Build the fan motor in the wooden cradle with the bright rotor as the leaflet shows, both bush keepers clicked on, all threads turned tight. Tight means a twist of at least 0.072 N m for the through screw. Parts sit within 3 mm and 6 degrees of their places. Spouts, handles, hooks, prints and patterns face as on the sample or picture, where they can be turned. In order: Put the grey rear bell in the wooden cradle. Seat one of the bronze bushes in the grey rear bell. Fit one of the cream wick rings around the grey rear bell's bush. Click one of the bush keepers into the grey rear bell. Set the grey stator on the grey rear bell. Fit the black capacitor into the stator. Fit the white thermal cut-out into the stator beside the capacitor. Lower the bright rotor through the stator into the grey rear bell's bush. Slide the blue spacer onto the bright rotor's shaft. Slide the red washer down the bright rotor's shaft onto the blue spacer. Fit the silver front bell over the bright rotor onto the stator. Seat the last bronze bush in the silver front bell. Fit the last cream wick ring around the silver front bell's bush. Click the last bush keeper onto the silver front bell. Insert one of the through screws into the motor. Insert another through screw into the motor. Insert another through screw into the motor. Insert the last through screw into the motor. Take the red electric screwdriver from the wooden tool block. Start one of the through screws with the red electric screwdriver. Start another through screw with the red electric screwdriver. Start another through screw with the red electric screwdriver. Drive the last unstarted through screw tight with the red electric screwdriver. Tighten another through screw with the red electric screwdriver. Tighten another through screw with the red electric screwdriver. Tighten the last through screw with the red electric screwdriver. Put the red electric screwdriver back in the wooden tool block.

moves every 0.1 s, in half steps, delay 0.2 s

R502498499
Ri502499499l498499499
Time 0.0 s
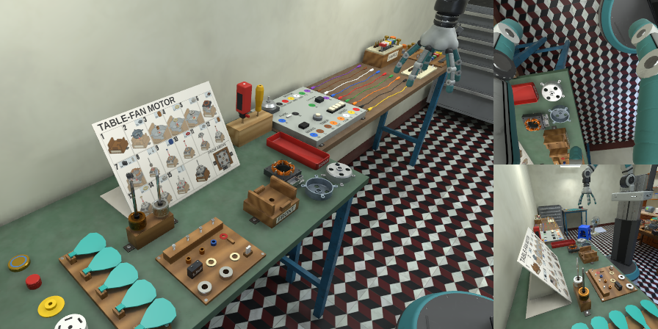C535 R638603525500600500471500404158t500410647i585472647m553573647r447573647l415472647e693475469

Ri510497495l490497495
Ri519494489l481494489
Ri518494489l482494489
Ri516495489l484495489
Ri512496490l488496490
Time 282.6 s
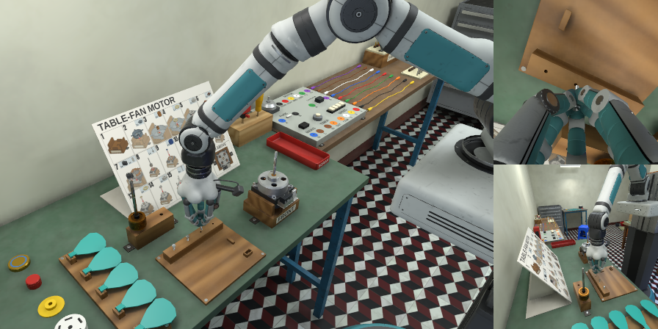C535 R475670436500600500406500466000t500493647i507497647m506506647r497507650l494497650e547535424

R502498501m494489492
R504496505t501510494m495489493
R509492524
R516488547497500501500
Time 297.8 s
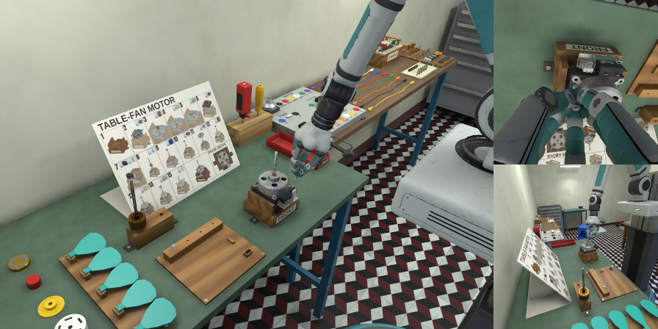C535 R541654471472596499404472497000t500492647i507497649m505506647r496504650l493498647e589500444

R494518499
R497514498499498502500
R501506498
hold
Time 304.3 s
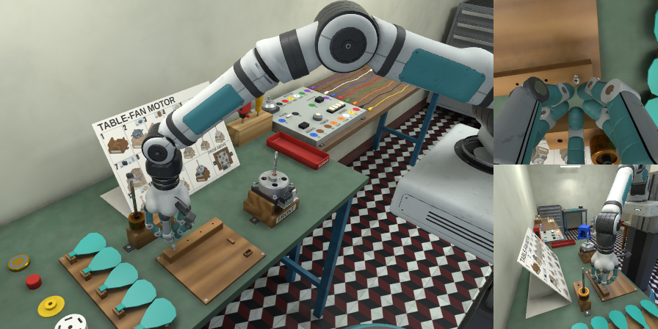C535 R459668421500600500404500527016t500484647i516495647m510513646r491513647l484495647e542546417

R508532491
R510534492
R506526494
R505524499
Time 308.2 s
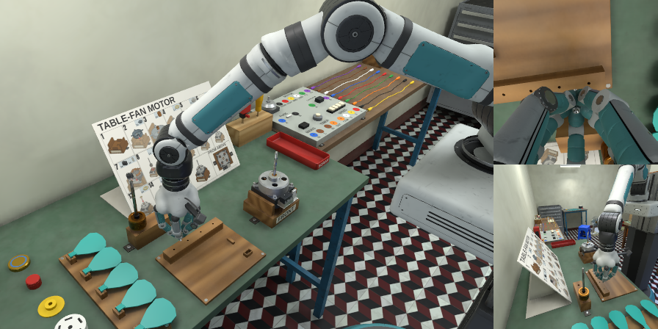C535 R466668423500600502404499528000t500494645i506498647m504507647r495508645l493498647e544541416

R590476544507500500500i492502495
R591476543507500500500l516503490
R591476543507500500500
R591476543507500500500
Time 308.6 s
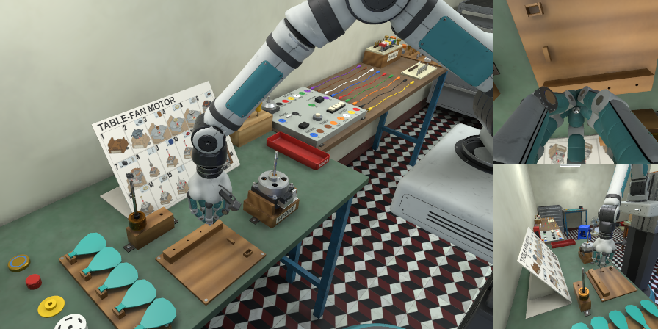C535 R484664432499600507404497528000t500494645i506498647m504507647r495508645l493497647e552526420

R590476544509500501500
R588478543509500501500
R589478542507500500500i493503496
R588478541507500500500
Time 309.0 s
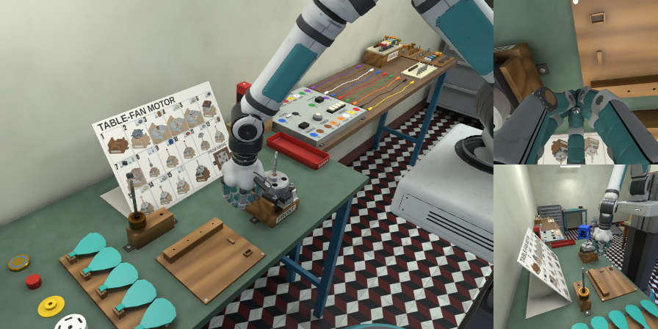C535 R504659442498599513404494527000t500494645i506498646m504507647r495508645l493497647e561514423

R581478539507500500500
R565482532505500499500
R546488521504500500500m492492493r506492494l517503489
R524494510503500499500
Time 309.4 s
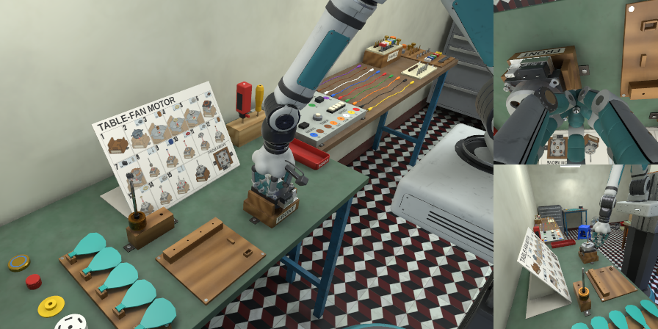C535 R521655450497598517404493527000t500494646i506498647m504507647r495508645l493497647e571506426

R510496503
hold
hold
R504508505501500503500m493492494
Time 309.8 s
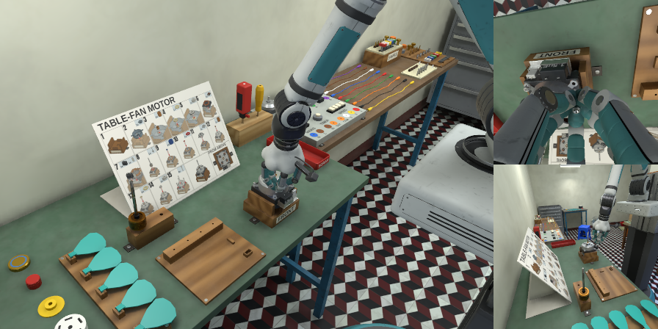C535 R525654452498598519404493527000t500494646i506498647m504507647r495508645l493497647e575503427

R505516508
R505520508500500504500
R502520508
R504514505501498503500i492502495
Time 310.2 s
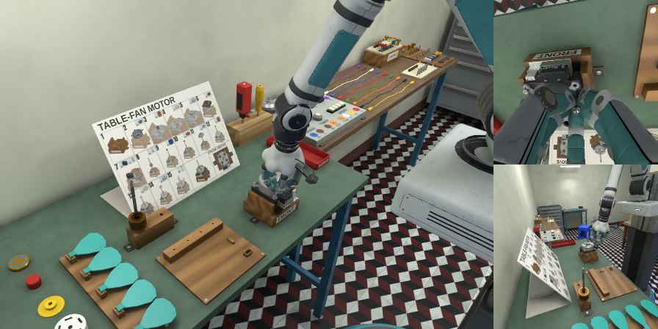C535 R525656454496598519404491527000t500494646i506498647m504507647r495508645l493497647e574504428

R502506501l518503488
R501502498
R502500497i493502496
R503500495
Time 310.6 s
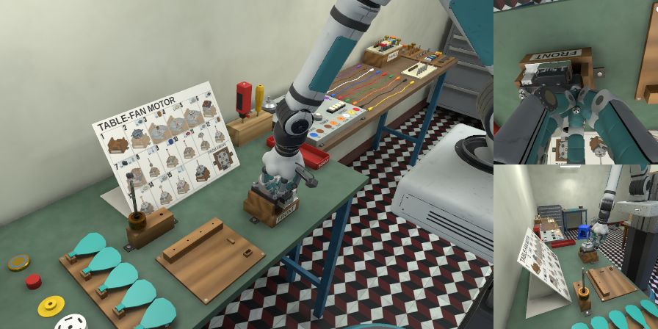C535 R525659454495598519404490526000t500494646i506498646m504507647r495508645l493497647e572506429

Rm493493494
R502500501
R501502505
hold
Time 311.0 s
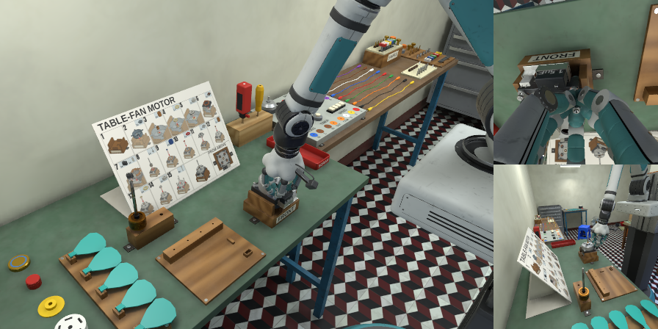C535 R525659454495598519404490526000t500494646i506498647m504507647r495508645l493497647e571506429

R503502502
R504504500
R503504499
R503506499
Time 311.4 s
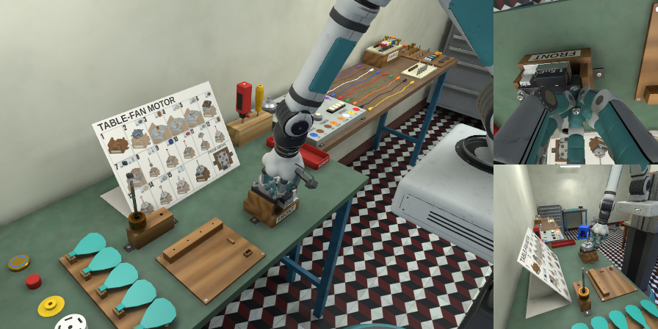C535 R525660454495598519404490526000t500494645i506498647m504507646r495508645l493497646e571506429

R503508502
Rm493493495
hold
hold
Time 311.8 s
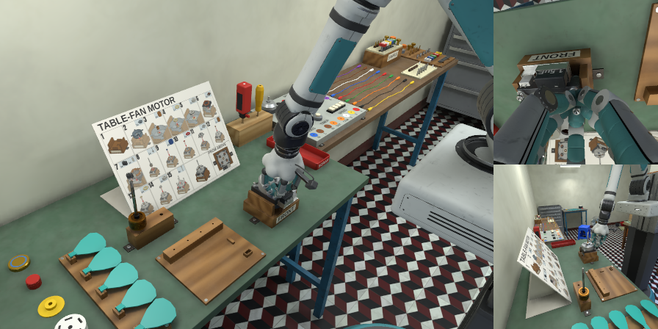C535 R525660454494598519404489526000t500494645i506498647m504507646r495508644l493498646e571507429

R504492498
R504478493i493503496
R502470492
R504470493
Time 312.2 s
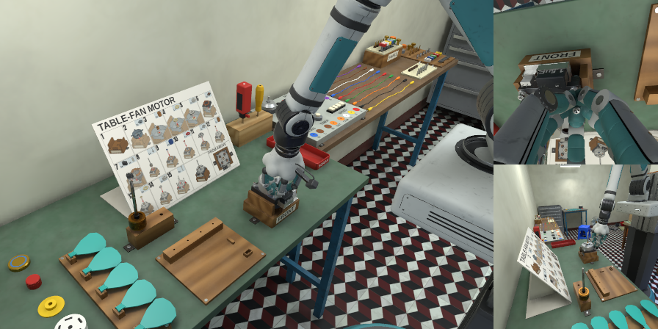C535 R525659454495598519404490526000t500494645i506498647m504508647r495508645l493498646e571506429

R505480496i492503495
hold
Rl518502489
hold
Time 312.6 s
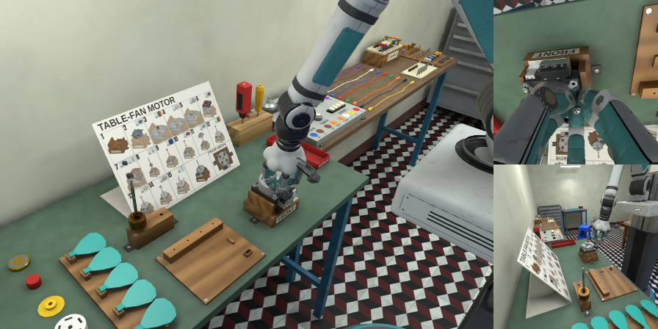C535 R526654452495598519404490526000t500494645i506498647m504508647r495508645l493498646e575503427

R502500501
R502508504
R500516507503502499500m492492493r507490492l514504491
R499522509
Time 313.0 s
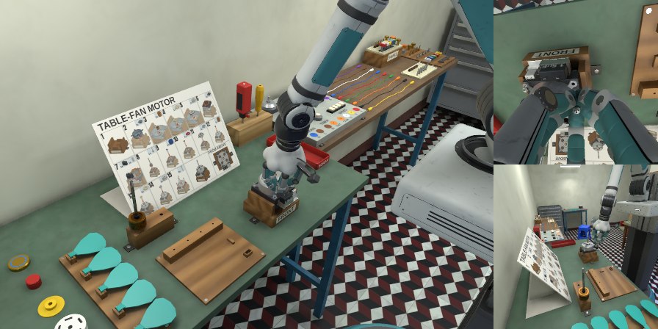C535 R525654453495598519404490526000t500494645i506498647m504508647r495508645l493498647e575503427

R500520507503500499500m493492494
R501514505r507491493
R503506502
R503502499
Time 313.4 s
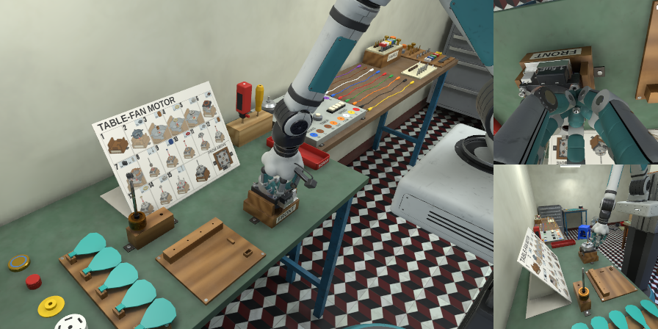C535 R525659454496598521404490526000t500494645i506498647m504507647r495508644l493498647e571506428

R504500498t500508496
R503500495
hold
R502500501
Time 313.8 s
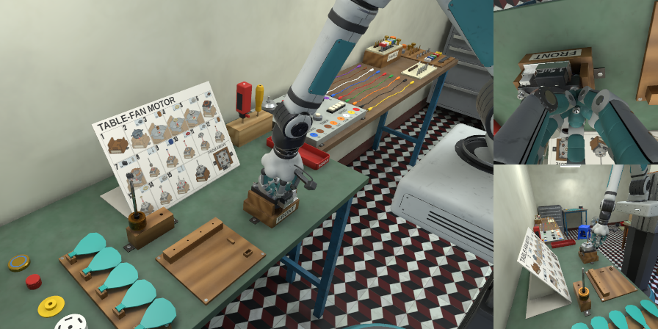C535 R525660454495598521404490526000t500494646i506498647m504507647r495508644l493498647e571507428

R501502505
hold
R503502502
Rt500508495m493493495l515503491
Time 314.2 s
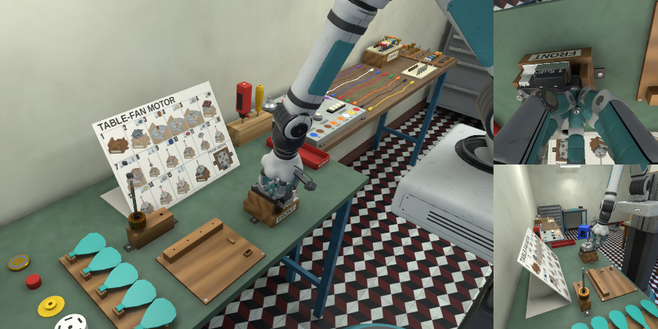C535 R525660454496598521404490526000t500494646i506498647m504507647r495508644l493498647e570507428

R504500498
R504502498
R503504499
hold
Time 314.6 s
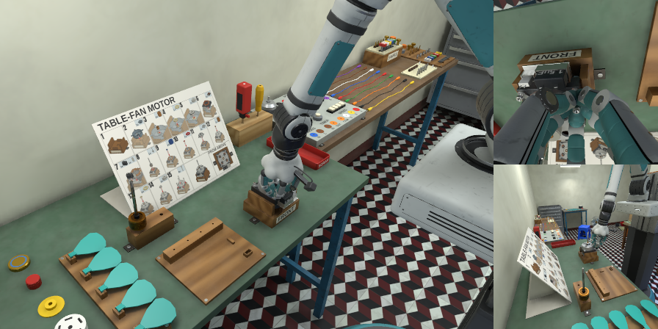C535 R525661454495598521404490526000t500494646i506498647m504508647r495508645l492498647e570507428

R502498501
hold
Rt500509494r508492493l516503490
R502498501501500498500t500507496i494502497m495495496r506494495l512502493
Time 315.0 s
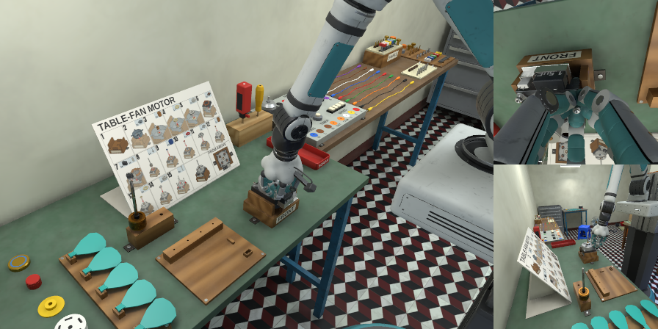C535 R525661454496598521404490526000t500494646i506498647m504508647r495508645l492498647e569508429

R500496500503502495500t500502499i498501499m498498499r502498499l504501498
R499494497506502494500t500499500i501500500m500500499r499500500l499500500
R500494496m500501500r499500500
R502494497503500499500t500499500l499500500
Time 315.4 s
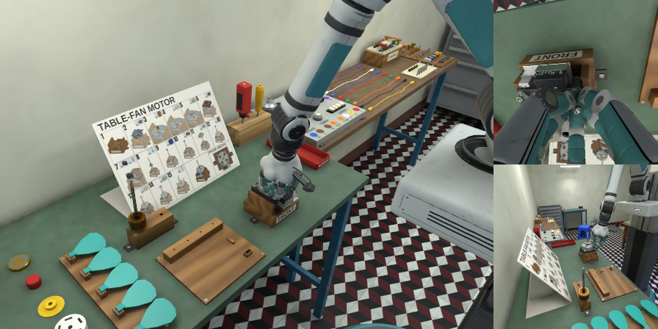C535 R525661454498597522404492527001t500494646i507498647m504508647r495509645l492498647e569508428

R503492499t500499500i501499500m501501500r499501500l499500500
R502492501t500496500i504499500m502502500r498502500l497499500
R502492504t500493500i507498500m504504499r495506500l493498499
R503492507i507499500m504503500r495505501l494499500
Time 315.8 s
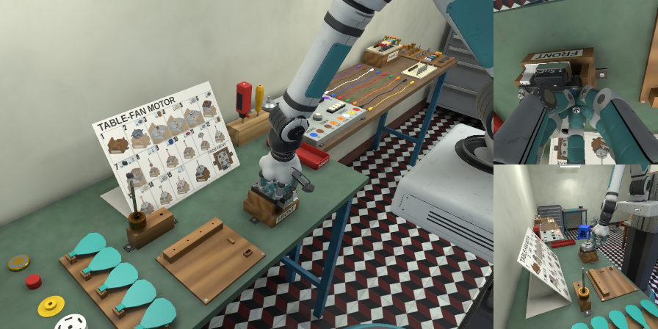C535 R525660454499597524404492527004t500492646i508498647m505510647r494510645l491498647e569508427

R503492507m503502500r497503501l496499500
R503494507t500498500i502500500l499499500
R503496507i500499500r501499501
R503498507m500499500
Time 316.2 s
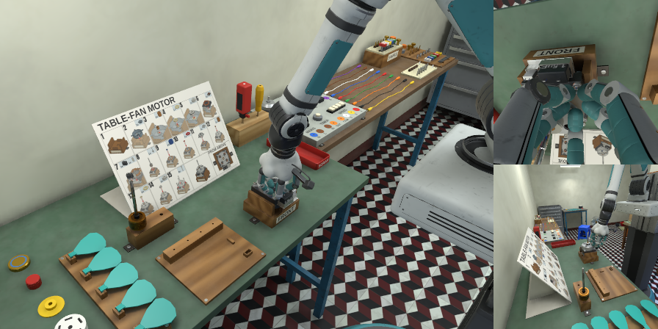C535 R525659455499597524404492527016t500486646i515497647m509512647r489514646l485496647e570507427

Rr502498500
Rt500500501l501500500
R502498501i499500500
hold
R502494501t500498500i501499500m501502500r499501500l498499500
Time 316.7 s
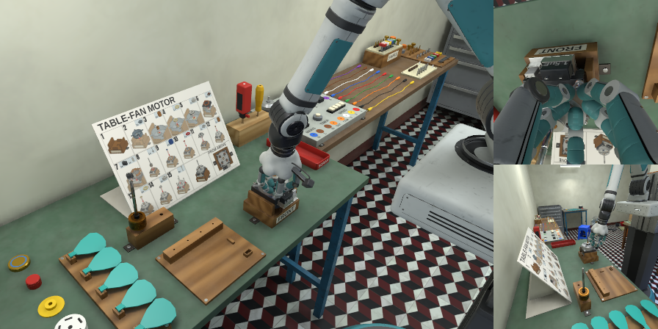C535 R525659456499597524404492527015t500485646i515496647m509512647r491513646l485496647e570507428

R503472499t500495500i505498500m503505500r497504500l495498500
R504446500t500492500i508497500m505508500r495507500l491497500
R503418507t500490500i511496500m506509500r493509500l489496500
R501404517500502500500t500489500i512496500m507510500r493510501l488496501
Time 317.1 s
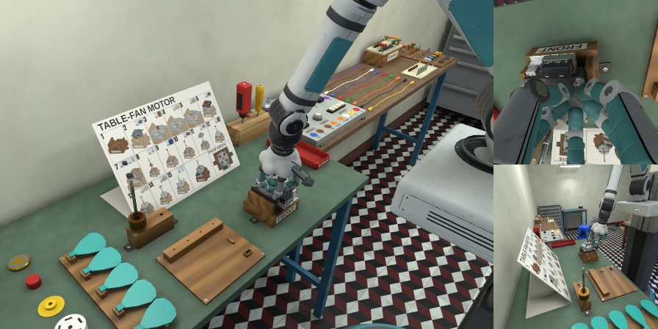C535 R524656456499597524404492527017t500483647i515495647m510513647r490513646l485495646e572506427

R499410544496510500500t500488500i512496500m507510500r493510501l488496501
R497424571492520502500t500488500i512496500m507510500r493510500l488496500
R494444592489526503500t500489500i511496500m507510500r493510500l489496500
R493458601491528504500
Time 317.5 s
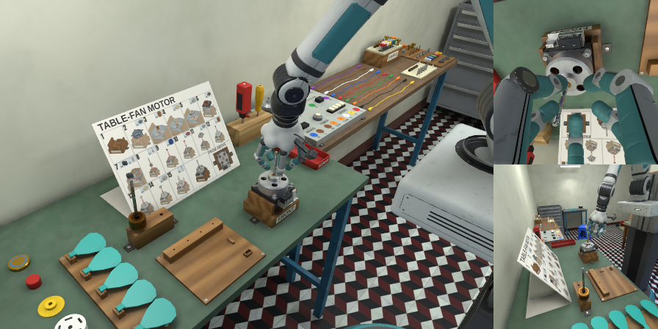C535 R524638460499597523405492530042t500470647i528491647m517523647r483523647l472491647e584497426

R495470606492528502500
R495476609492528502500
R494486611491528504500i501500500
R494494611491528504500
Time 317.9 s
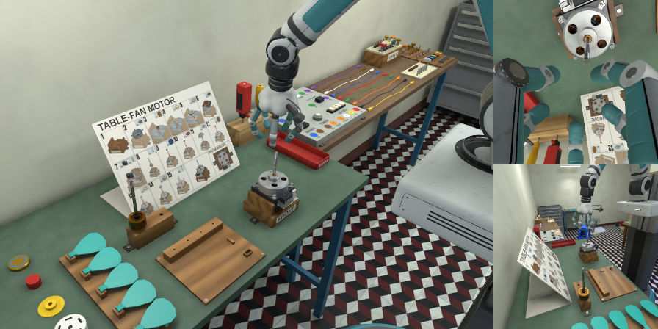C535 R523628481501599516413493549064t500460647i538487647m523533647r476533647l462487647e587498434

R495504609491528504500
R495510609491528504500
R495514606491526504500
R494516599492524502500
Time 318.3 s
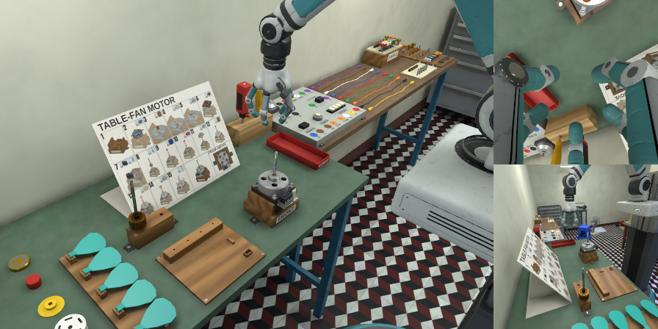C535 R521627505501600508425496566066t500459647i539487647m524533647r476533647l461487647e583505447

R497514580495520501500
R499508556496516502500
R501502529
hold
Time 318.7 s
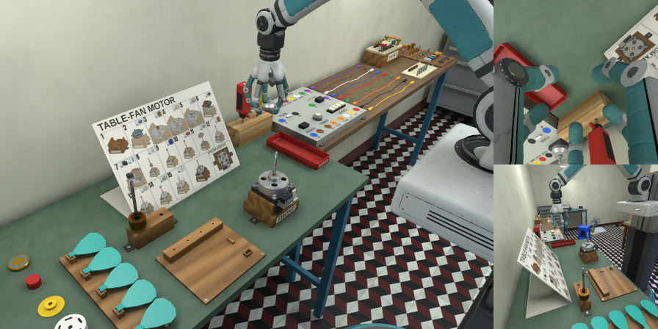C535 R519631526501600500438500579066t500459647i539487647m524533647r476533647l461487647e580517461

hold
hold
hold
hold
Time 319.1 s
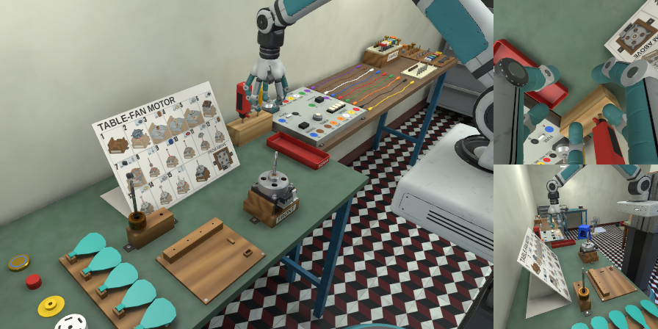C535 R519631529500600500441500581066t500459647i539487647m524533647r476533647l461487647e579519463

hold
R501498498
hold
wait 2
B503500500
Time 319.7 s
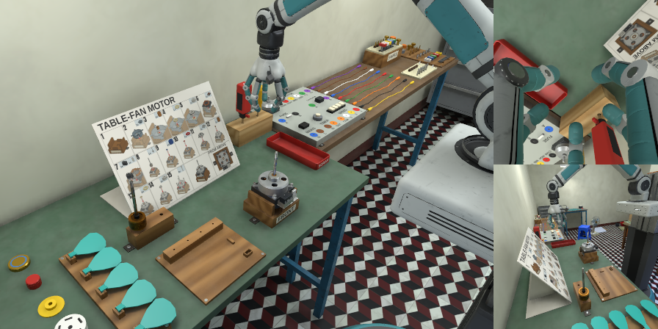C535 R519631529500600500441500581066t500459647i539487647m524533647r476533647l461487647e579519463

B511500500
B523499499
B532498499
B536498499
B535499499
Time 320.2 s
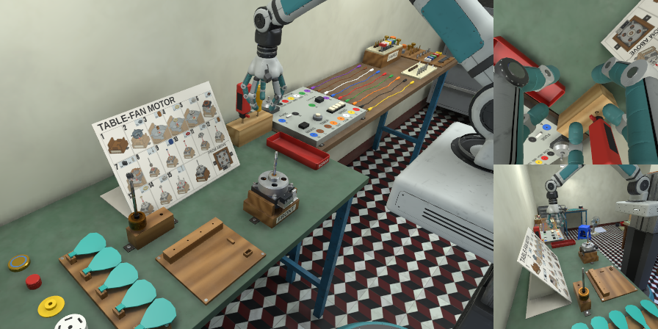C535 R516631532500600500441500581066t500459647i539487647m524533647r476533647l461487647e576520466

B530499499
B519499500
B507499500
hold
